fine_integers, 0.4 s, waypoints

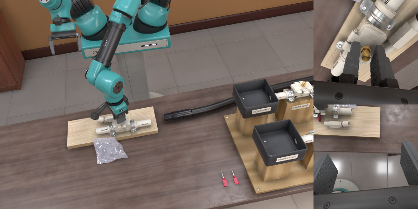R 489 -211 309, 70 3 -71, 22 -96 18, 94. L 694 -38 94, 0 0 -100, -89 -46 0, 19. Camera 1591 114 1085, -69 0 -73, 10 99 -9
48881,-21111,30909,28037,4229,11492,9400,69386,-3801,9386,-26859,16296,12,1923

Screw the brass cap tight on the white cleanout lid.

48881,-21108,30912,28036,4228,11492,9400,69393,-3783,9381,-27391,15379,24,1423
